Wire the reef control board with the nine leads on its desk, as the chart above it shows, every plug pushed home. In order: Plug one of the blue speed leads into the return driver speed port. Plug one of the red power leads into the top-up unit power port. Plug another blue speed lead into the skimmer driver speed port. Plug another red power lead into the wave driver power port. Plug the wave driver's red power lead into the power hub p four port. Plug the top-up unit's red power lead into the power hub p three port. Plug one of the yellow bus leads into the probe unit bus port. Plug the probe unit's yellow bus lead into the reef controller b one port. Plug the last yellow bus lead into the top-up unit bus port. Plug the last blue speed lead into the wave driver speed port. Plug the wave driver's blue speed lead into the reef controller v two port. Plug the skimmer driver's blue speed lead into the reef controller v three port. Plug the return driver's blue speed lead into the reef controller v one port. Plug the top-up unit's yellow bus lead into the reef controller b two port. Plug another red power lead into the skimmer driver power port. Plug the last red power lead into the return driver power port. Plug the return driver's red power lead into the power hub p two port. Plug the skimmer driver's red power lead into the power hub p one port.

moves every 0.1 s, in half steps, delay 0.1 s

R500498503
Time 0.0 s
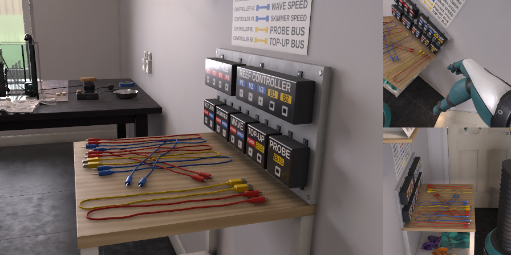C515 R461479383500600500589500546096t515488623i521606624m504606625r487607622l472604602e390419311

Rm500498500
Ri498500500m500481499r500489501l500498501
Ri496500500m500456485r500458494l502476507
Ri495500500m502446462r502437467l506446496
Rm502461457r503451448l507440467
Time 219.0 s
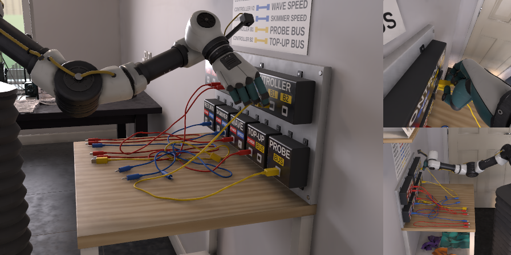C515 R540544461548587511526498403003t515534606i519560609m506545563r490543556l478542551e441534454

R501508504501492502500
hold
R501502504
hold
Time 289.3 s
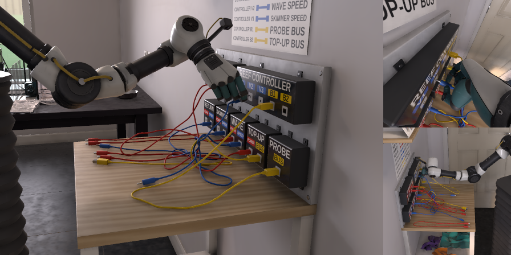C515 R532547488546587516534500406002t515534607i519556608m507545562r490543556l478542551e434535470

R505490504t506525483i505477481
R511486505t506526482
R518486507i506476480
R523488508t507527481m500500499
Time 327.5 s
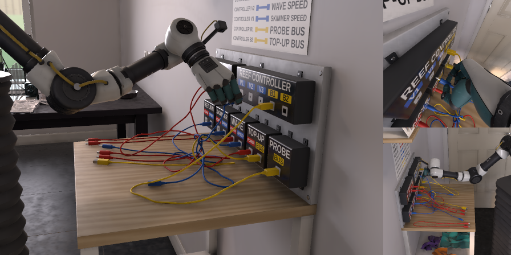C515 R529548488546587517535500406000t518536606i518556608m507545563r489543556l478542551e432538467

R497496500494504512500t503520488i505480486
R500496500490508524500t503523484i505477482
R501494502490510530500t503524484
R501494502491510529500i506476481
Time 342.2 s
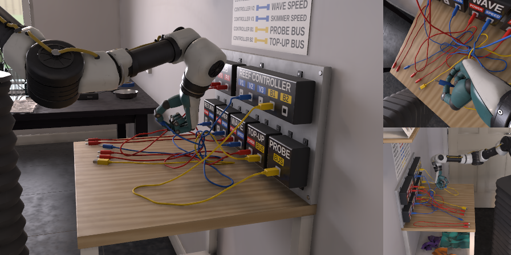C515 R481562485416553514553571546001t517535606i519556608m507545562r490542556l478541551e439521424

R538456487482572499500
R524468495470568497500
R514480499461564491500
R510488500458558486500
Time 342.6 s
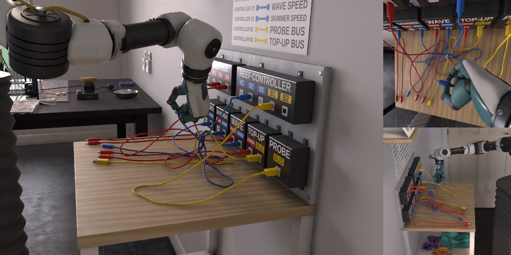C515 R492553483436558550568573502001t517535606i519556608m507545562r490542556l478541551e439506410

R517486500459558478500
R528478497466560470500
R539464492474562464500
R545454487482562461500
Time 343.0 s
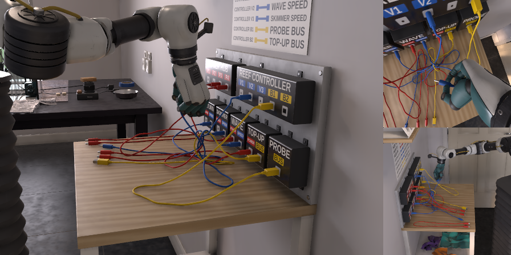C515 R497551483467579552568558456001t517535606i519556608m507545562r490542556l478541551e438509411

R547450483487560462500
R547450480491558464500
R546454479495552469500
R543462478497548475500
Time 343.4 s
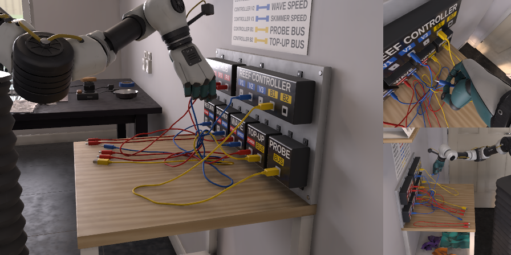C515 R509542479511587549555536424001t517535606i519556608m507545562r490542556l478541551e437520420

R547474476496544481500
R551488478495540486500
R561516488494532492500
R566544502493522498500
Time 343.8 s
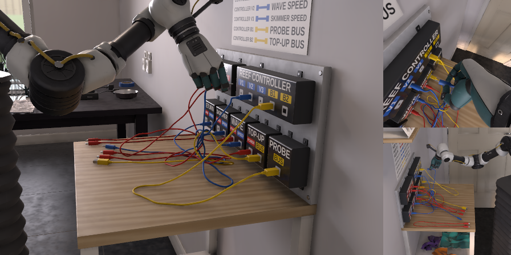C515 R520536474537584539534527410001t518535606i519556608m507545562r490542556l478541551e437528434

R553554511494512499500
R534544512
R515524507
R504508502
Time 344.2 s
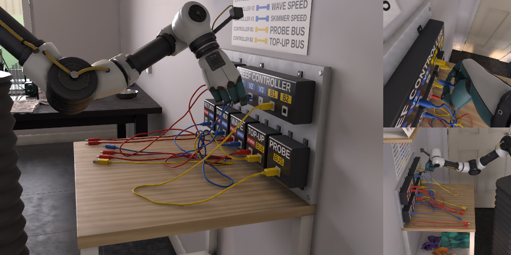C515 R531546474542585533524524406001t518535606i519556608m507545562r490542556l478541551e438532449

hold
hold
R504498502498500501500
R511498502498498501500
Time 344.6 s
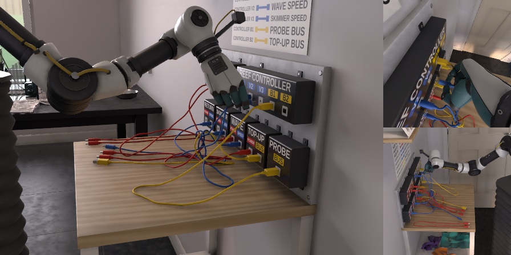C515 R532547475542585533524524406001t518535606i519556608m507545562r490542556l478541551e438532450

R512498503
R510498503
R504494502
R498492501
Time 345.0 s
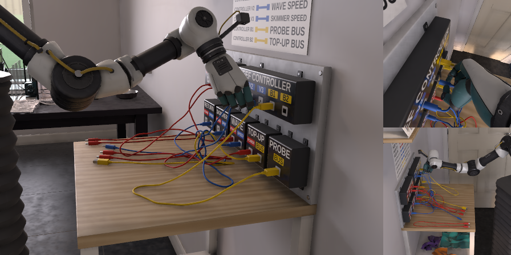C515 R535547475541585532525524406001t518535606i519556608m507545562r490542556l478541551e439531453

R498490501
R500492503
R498494501
R498492501
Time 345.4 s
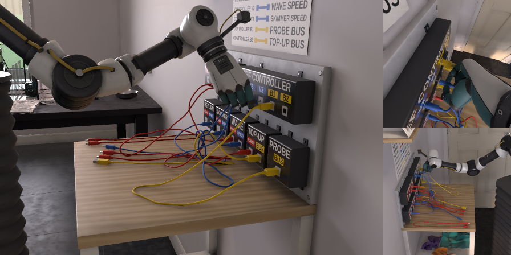C515 R535547475541585532525524406001t518535606i519556608m507545562r490542556l478541551e440531453

hold
R498490501
R500492503
R501492502
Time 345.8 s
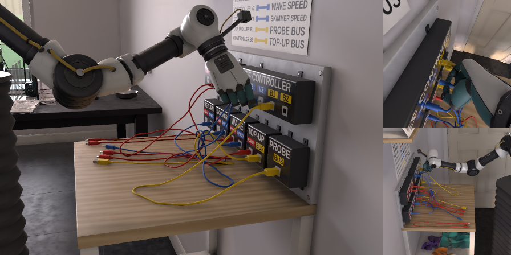C515 R535546475541585532525524406001t518535606i519556608m507545562r490542556l478541551e440530454

R501494502
R501496502
R501496502
R503496500
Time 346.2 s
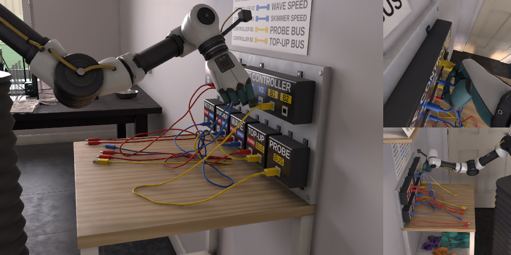C515 R536546475541585532525524406001t517535606i518556608m507545562r490542556l478541551e440530454

hold
hold
hold
R504496505t504524484i506476482r500501500l500501500
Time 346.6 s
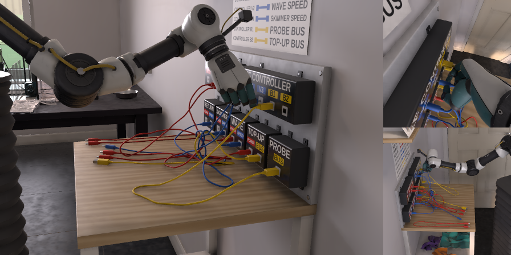C515 R536546475541585532525524406001t517535606i518556608m507545562r490542556l478541551e440530454

R508496507t504525483i506476481
R513496508i506475480
R516496508t504525482
R517496510
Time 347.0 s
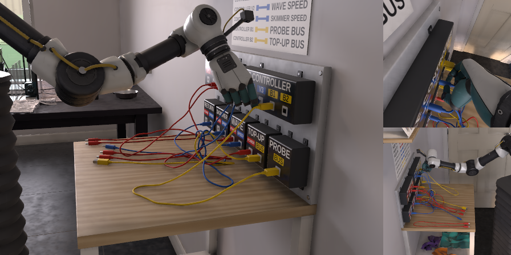C515 R537546476541585532525523406000t517535606i518556609m507545562r490543556l478542551e441529456

R520496510
hold
hold
R504498505
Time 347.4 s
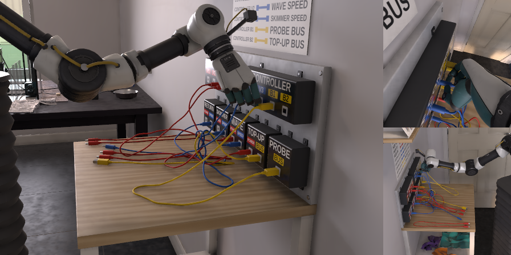C515 R538546476541586532524523406000t516536606i518556609m507545562r490543556l478542551e442528458

R498500501
R496500501
hold
hold
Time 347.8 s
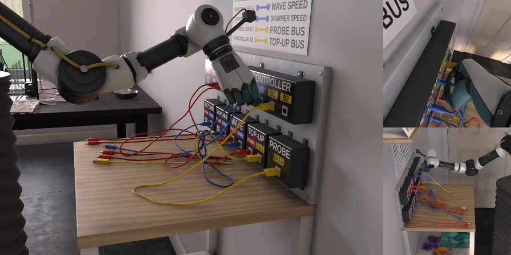C515 R538546476542585532525523406000t516535606i518556609m507545562r490543556l478542551e441529457

Rt503520488i504480486
Rt501507496i502492496
Rt500499500i500501500
R500500503t500497500i499503500
Rt500495501i499505500
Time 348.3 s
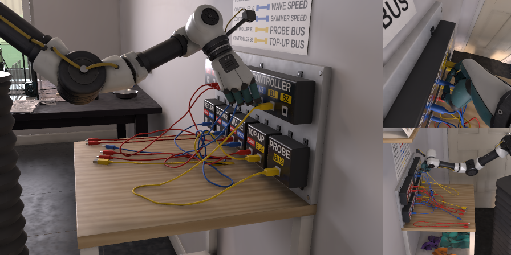C515 R538546476542585532525523406002t517534607i519558609m507545562r490543556l478542551e441529457

Rt500490500i498511499m500499505r500499502l501498502
Rt500494500i498511499m500499506r500498506l500499503
Rt501499499i499509498m500500507r500499504l500499504
R495496494t501502500i499507499m500500506
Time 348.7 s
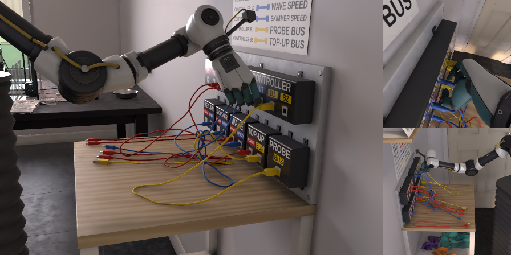C515 R538546477541585532525523406014t517526607i517565607m507544568r490541560l478541554e441529458

R483478487m500500505r500500502
R467458485l501498503
R437446489501494502500i499501501r500500502l501498503
R416450500498484501500i500496501m500500501r500500502l501499503
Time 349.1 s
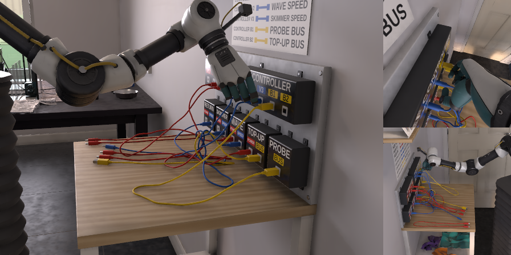C515 R536543475541585532525523406015t518528607i517571607m507544573r490541562l478540556e441529454

R410474519494472502500r500500502
R417498536492464503500i501496500r500500502
R423514547494456505500i500498500
R423522551495448506500r500499501
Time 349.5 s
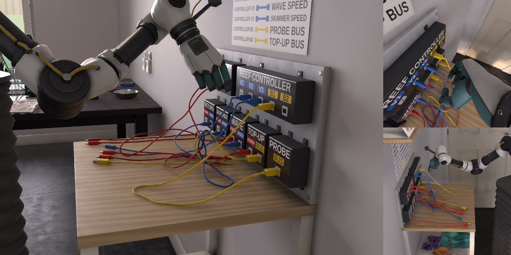C515 R517537479534587536543520412012t518528607i517567608m507544574r490541565l479539559e436533443

R428528557495438506500
R433532564495430506500
R442536570498426504500
R449538572500426503500
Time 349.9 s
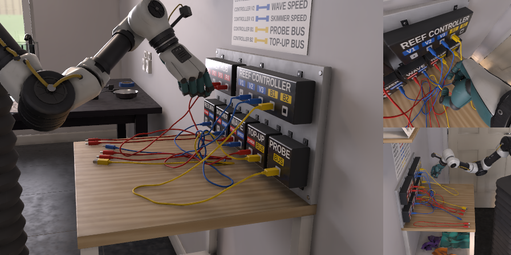C515 R503544491513589543576519437012t518528607i517566608m507544574r490540566l479539559e429537437

R451542573501424502500
R449544572503422500500
R441546565504424499500
R432546562504424499500
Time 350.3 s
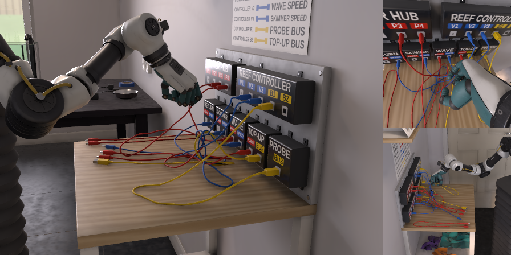C515 R492553506489589544597520485012t518528607i517566608m507544574r490540566l479539559e424541435

R424546558506424498500
R420546556508424497500
R421550551509426496500
R423550547511426495500
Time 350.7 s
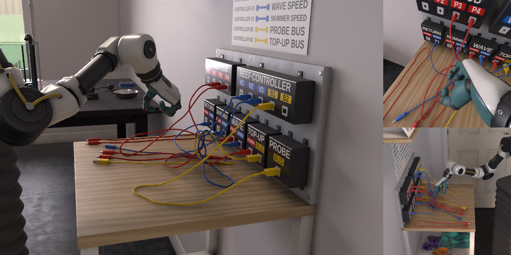C515 R476563517469588535592518536012t518528607i517566608m507544574r490540566l479539559e418545435

R428548540512430493500
R433544534514436495500
R439536525514444495500
R444530521512452496500
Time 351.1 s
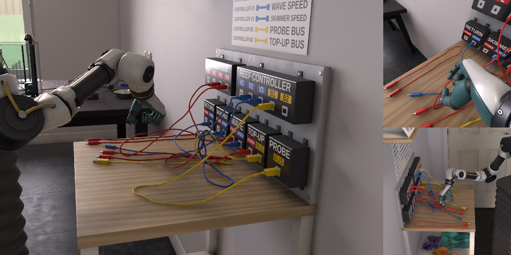C515 R462573524458587525565510575012t518528607i517566608m507544574r490540566l479539559e412549437

R447526516511458495500
R451526514509462496500
R463530510508472497500
R473530507506482498500
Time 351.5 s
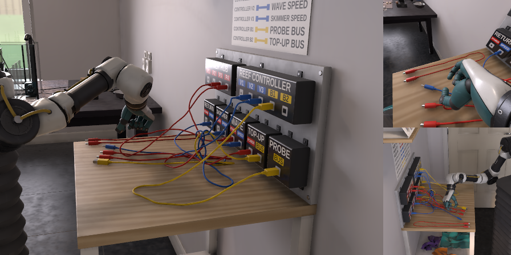C515 R452579527455587518541502591012t518528607i517566608m507544574r490540566l479539559e409551440

R485520503504490499500
R494506502
R498500501500500500500
R500498500
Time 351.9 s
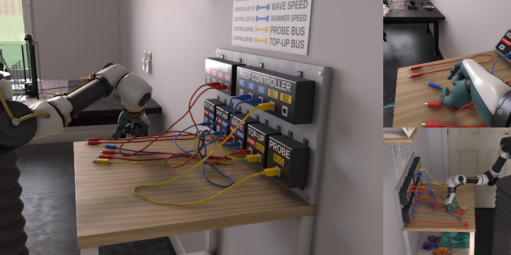C515 R449583528454587518535499594012t518528607i517566608m507544574r490540566l479539559e407552441

hold
hold
R488504507490504503500
R475514513479506508500
R469518518473508510500
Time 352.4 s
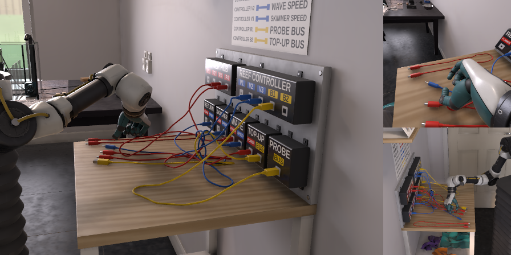C515 R449583527454587516536502593012t518528607i517566608m507544574r490540566l479539559e406553443

R471520518474508509500
R475524513484504505500
R480528510
R486526505
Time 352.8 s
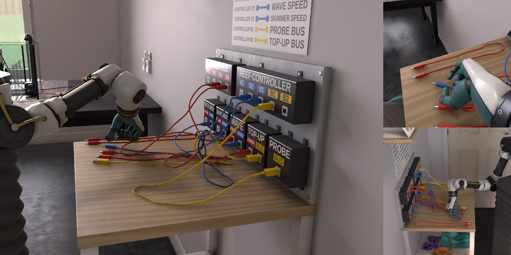C515 R443588530449586505540519590012t518528607i517566608m507544574r490540566l479539559e399556455

R492520503
R496512501
R498508501
R501500504500504500500
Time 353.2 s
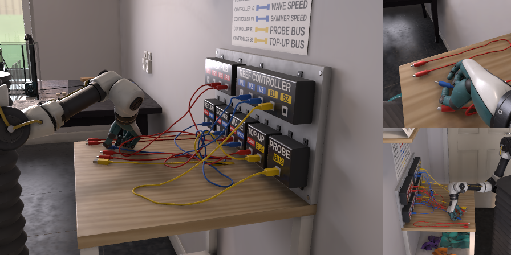C515 R441593531449586504540519590012t518528607i517566608m507544574r490540566l479539559e396557456

R501496509502506499500
R503500510509508496500
R503504510519506491500
R504504509523506488500
